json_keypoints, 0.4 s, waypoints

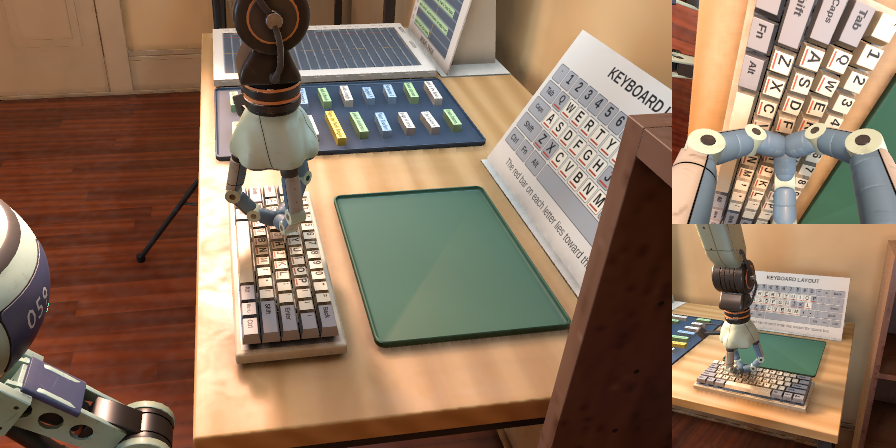R 324 28 43, 0 0 -100, 99 -13 0, 0, tips 0 -5 132, 6 4 132, -6 4 133. Base. Camera 325 -637 480, 8 83 -55, 100 -9 1
{"arm": {"points": [323.6, 27.9, 163.0, 314.1, 29.4, 43.0, 333.9, 26.9, 43.0], "thumb": [0.0, -5.3, 132.4], "index": [5.9, 4.3, 132.1], "middle": [-6.0, 4.3, 132.8]}, "base": [0.0, 0.0, 0.000]}

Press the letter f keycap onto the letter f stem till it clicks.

{"arm": {"points": [321.3, 34.2, 159.6, 311.8, 35.6, 39.5, 331.7, 33.1, 39.6], "thumb": [0.0, -2.3, 130.9], "index": [2.9, 1.8, 130.1], "middle": [-2.0, 1.3, 129.9]}, "base": [0.0, -0.1, 0.000]}
